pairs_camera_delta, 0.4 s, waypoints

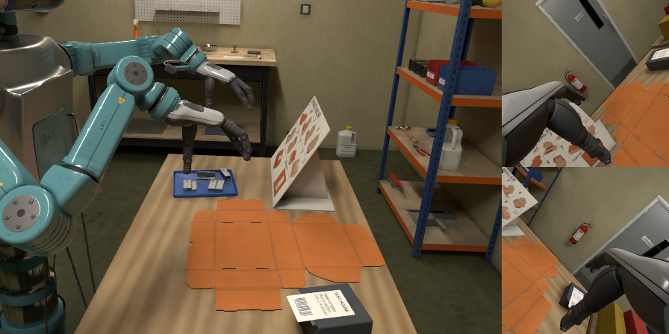R -68 -13 894, 22 89 41, 96 -27 5, 96, tips 15 -12 123, 21 106 124, 4 106 125. L -60 -157 1246, 22 92 33, -96 14 26, 96, tips 15 12 123, 21 -106 124, 4 -106 125. Base. Camera 657, 4 -93 -38

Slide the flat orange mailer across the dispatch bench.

R: position x=-1 y=-1 z=+1 rotation rx=-0.1 ry=+0.0 rz=+0.0 | L: position x=+0 y=+0 z=+1 rotation rx=-0.1 ry=+0.0 rz=+0.0 | base forward=+5 left=-30 turn_left=-0.1
